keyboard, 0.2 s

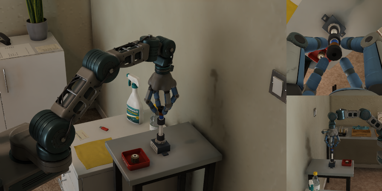R 80 825 1431, 0 100 0, 37 0 -93, 40, tips 0 -29 157, 30 0 157, 0 29 157, -29 0 157. Base. Camera 1028, 0 47 88, 100 -1 0

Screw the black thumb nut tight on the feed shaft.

> q23 x1
